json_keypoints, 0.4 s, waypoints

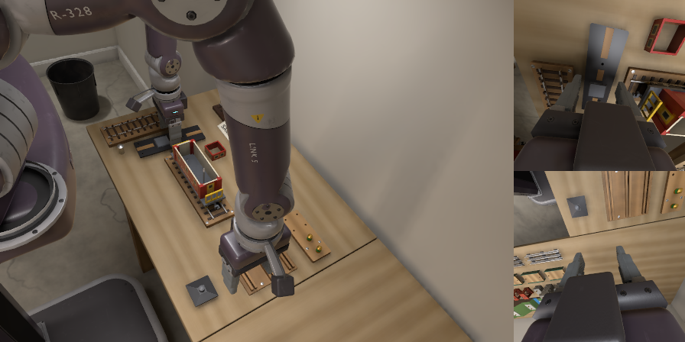R 329 -332 971, 0 0 -100, 100 0 0, 61. L 407 167 839, 0 0 -100, -6 -100 0, 65. Base. Camera 128 -558 1563, 42 52 -75, 84 -54 10
{"right": {"points": [329.4, -332.3, 1090.8, 288.4, -331.8, 971.0, 369.4, -332.2, 970.6]}, "left": {"points": [406.3, 166.5, 958.8, 403.8, 124.3, 838.7, 409.2, 209.5, 839.0]}, "base": [0.0, 0.0, 0.000]}

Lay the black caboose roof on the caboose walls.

{"right": {"points": [329.0, -331.2, 1090.7, 287.9, -330.9, 970.9, 369.0, -331.3, 970.5]}, "left": {"points": [403.3, 167.9, 933.0, 401.3, 124.9, 813.1, 406.7, 210.1, 812.9]}, "base": [-0.1, 0.0, 0.000]}
